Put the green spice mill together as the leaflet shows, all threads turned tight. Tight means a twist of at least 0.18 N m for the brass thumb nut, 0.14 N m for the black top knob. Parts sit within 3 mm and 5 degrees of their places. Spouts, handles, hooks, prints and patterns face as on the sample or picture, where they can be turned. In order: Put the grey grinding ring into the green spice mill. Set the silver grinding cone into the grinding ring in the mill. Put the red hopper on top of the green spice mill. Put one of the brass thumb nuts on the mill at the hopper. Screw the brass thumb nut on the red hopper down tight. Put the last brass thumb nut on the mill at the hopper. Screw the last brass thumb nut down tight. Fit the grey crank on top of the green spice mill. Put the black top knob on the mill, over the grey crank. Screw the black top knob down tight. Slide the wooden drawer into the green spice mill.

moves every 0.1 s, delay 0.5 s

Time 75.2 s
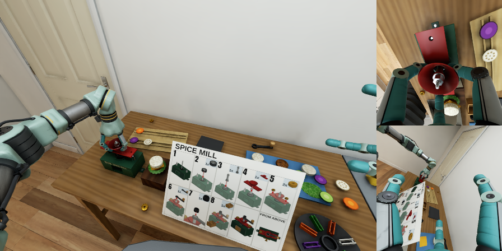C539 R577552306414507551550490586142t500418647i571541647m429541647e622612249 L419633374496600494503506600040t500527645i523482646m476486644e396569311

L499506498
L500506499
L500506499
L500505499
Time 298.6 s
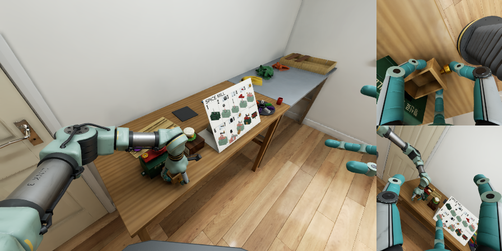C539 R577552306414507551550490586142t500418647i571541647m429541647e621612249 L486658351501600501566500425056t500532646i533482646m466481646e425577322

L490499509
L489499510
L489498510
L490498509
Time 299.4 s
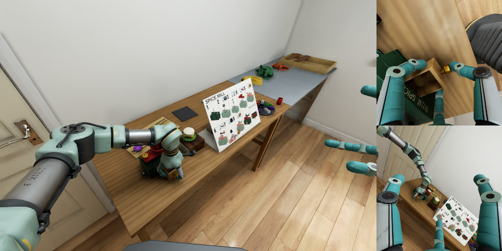C539 R577552306414507551550490586142t500418647i571541647m429541647e621612249 L481658357501600501566500425056t500532646i533482646m466481646e423576322

hold
L499499499t500499499i491502498m509501498
Lt500501500i499500500m501500500
Lt500502500i501499500m499499500
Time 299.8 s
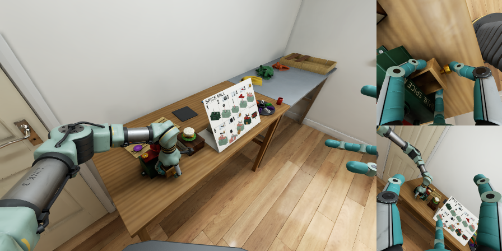C539 R577552306414507551550490586142t500418647i571541647m429541647e621612249 L479657359501600501566500425056t500532646i533482646m466481646e422576322

Lt500503500i502498500m498499500
Lt500504500i503498500m497498500
Lt500511501i506496500m493496500
Lt500510501
Li503498500m498498500
Lt500504500m501500500
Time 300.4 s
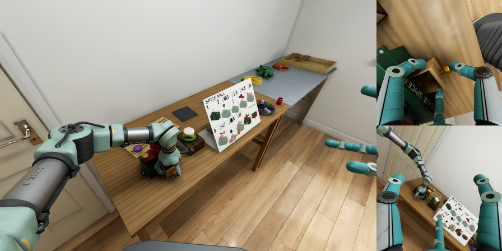C539 R577552306414507551550490586142t500418647i571541647m429541647e621612249 L479658359501600501566500425061t500534646i535481647m464480646e422576322

Lt500502500
L501499496501500501500
L504500492502500504500
L508501487506500507500e513502503
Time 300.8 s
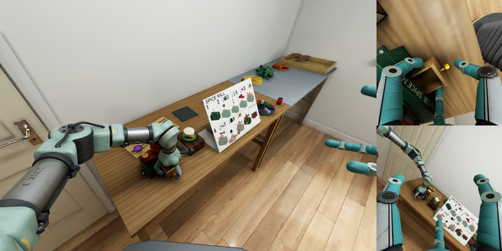C539 R577552306414507551550490586142t500418647i571541647m429541647e621612249 L479658359501600501566500425075t500543647i540477647m459476646e422576322

L511502484511500511500
L512503484515500514500
L510503486517500515500
L507502491516500513500
L503500495512500510500
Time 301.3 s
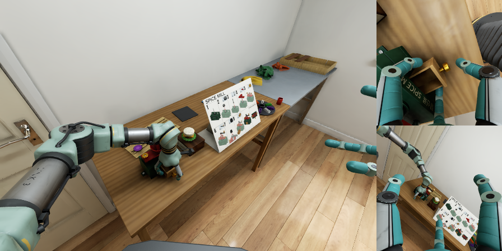C539 R577552306414507551550490586142t500418647i571541647m429541647e621612249 L480658358498600503566503425076t500546647i540477647m460477646e424576322

L501499498508500506500
hold
hold
hold
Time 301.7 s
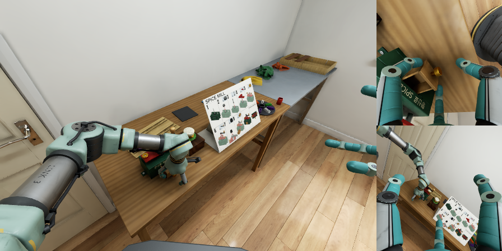C539 R577552306414507551550490586142t500418647i571541647m429541647e621612249 L484659354483597519563526427076t500546647i540477647m460477646e432575324

L499499499
hold
hold
hold
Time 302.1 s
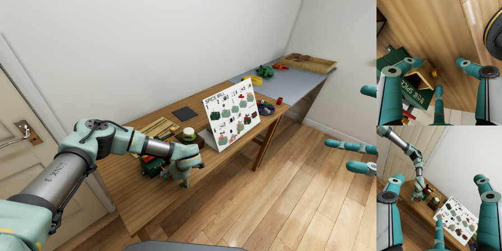C539 R577552306414507551550490586142t500418647i571541647m429541647e621612249 L484659353476593528561537430076t500546647i540477647m460477646e436574325

L499500498
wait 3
Lt500496500i496502500m504502500
Lt500488500i490506500m510506500
Lt500488500i490506500m510506500
Lt500488500i490506500m510506500
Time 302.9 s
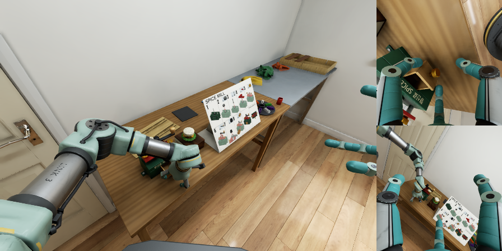C539 R577552306414507551550490586142t500418647i571541647m429541647e621612249 L484660353476593528561537430076t500546647i540477647m460477646e436574325

Lt500495499i494503499m506503499
Lt500485495i482510493m518511493
Lt500498499i497501499m503502499
Lt500489497i488507496m512507496
Lt500506503i507496504m494496504
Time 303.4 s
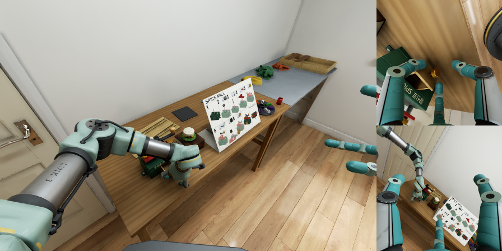C539 R577552306414507551550490586142t500418647i571541647m429541647e621612249 L484660353476593528561537430053t500534647i530483647m470482647e436574325

L497498501i506497503
L496498503
L494498504
L494499505
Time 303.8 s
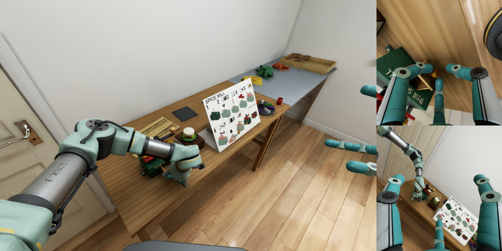C539 R577552306414507551550490586142t500418647i571541647m429541647e621612249 L484660353476593528561537430032t500525644i520488644m480488644e436574325

L494499505m499500500
L494499505
L494499504
L494499504
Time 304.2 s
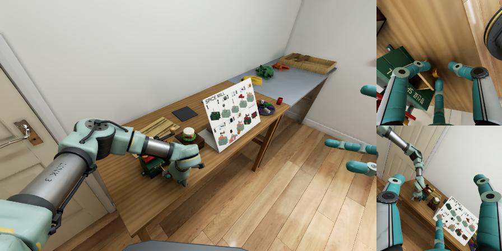C539 R577552306414507551550490586142t500418647i571541647m429541647e621612249 L483659354476593528561537430043t500530647i526485647m475485647e435574325

L494499504
L494498504
L494498505
L494498505
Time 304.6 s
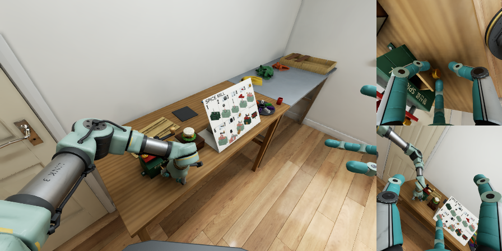C539 R577552306414507551550490586142t500418647i571541647m429541647e621612249 L481660356476593528561537430044t500530647i526485647m474485647e434574325

L494499505
L495499504
L495499504
L495499504
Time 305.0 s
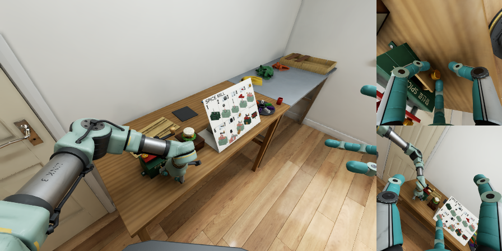C539 R577552306414507551550490586142t500418647i571541647m429541647e621612249 L480659358476593528561537430044t500530647i526485647m474485647e433574324

L494499505
L494499505
L494499505
L494498504
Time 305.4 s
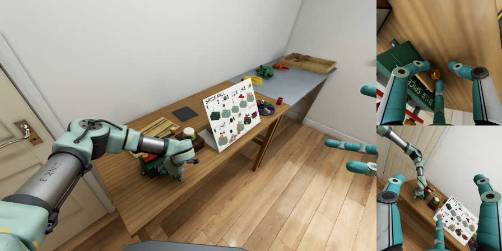C539 R577552306414507551550490586142t500418647i571541647m429541647e621612249 L478660360476593528561537430044t500530647i526485647m474485647e432574324

L494498504
hold
Lm500498500
Li500496500
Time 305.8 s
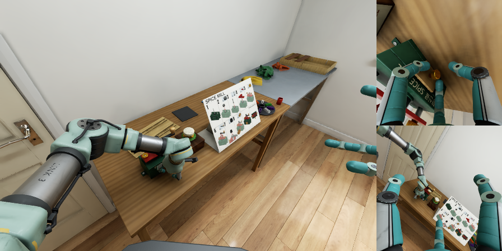C539 R577552306414507551550490586142t500418647i571541647m429541647e621612249 L477660362476593528561537430044t500530647i526485647m474485647e431574324

Lm500496500
Li500495501
L498497499t500504500i503492501m497493500
L505486491t500512500i512487501m488488500
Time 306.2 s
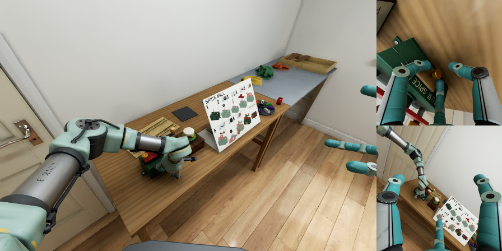C539 R577552306414507551550490586142t500418647i571541647m429541647e621612249 L476659363476593528561537430042t500530647i526488646m474488646e430573324

L512471484t500520499i522481499m478482499
L515450482t500524499i531477497m469479497
L513435484t500522500i524486498m478489499e502459505
L507424490502500499500i511496500m490497500e494452503
L499423494503501496500i501503501e482451498
L481430495506502493500m501502501e461457491
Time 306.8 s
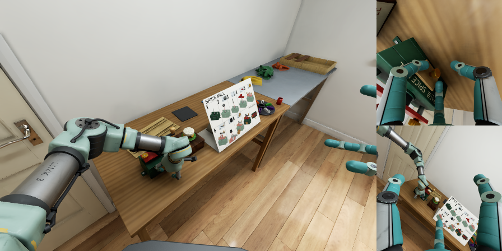C539 R577552306414507551550490586142t500418647i571541647m429541647e621612249 L477656360476593528561537430067t500541647i535478647m465478646e431571325

L462440492507502491500m501501501e442466483
L442456489508502490500e421479472
L432467487508502489500e414491462
L428477486508502490500
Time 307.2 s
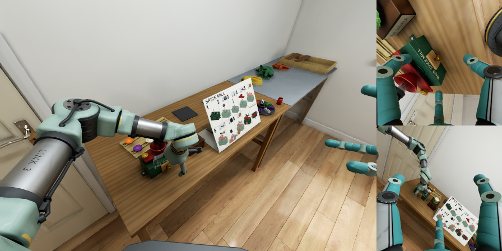C539 R577552306414507551550490586142t500418647i571541647m429541647e621612249 L481632357477593530561538431112t500563647i556466646m445468646e428555326

L432480486508502491500
L443483488506502494500
L456486491504501496500
L474492494
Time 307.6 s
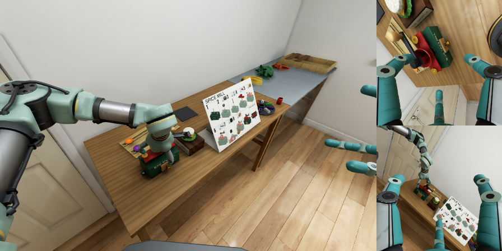C539 R577552306414507550550490586142t500418647i571541647m429541647e621612249 L465615354489591539564537432110t500563647i555468646m445468647e404546317

L488496497
hold
hold
hold
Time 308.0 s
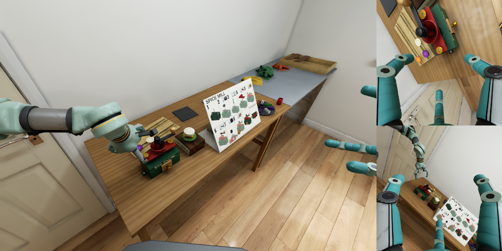C539 R577552306414507550550490586142t500418647i571541647m429541647e622612249 L445609350498589546565536434110t500563647i555468646m445468647e381546300

hold
hold
hold
hold
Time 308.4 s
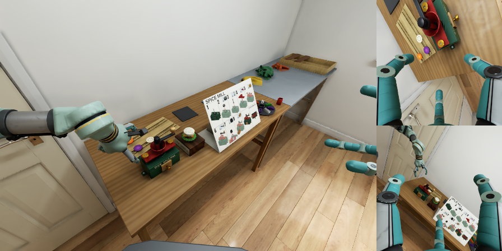C539 R577552306414507551550490586142t500418647i571541647m429541647e622612249 L442608350499588547566536434110t500563647i555468646m445468647e378546297

hold
hold
hold
hold
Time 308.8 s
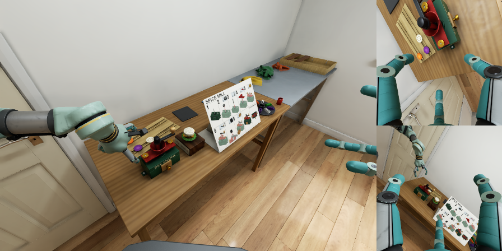C539 R577552306414507551550490586142t500418647i571541647m429541647e622612249 L442608350498588547566536434110t500563647i555468646m445468647e378546298

hold
hold
hold
hold
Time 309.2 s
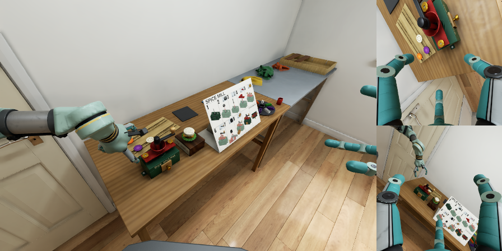C539 R577552306414507551550490586142t500418647i571541647m429541647e622612249 L442608350498588547566536434110t500563647i555468646m445468647e378546298

hold
hold
hold
hold
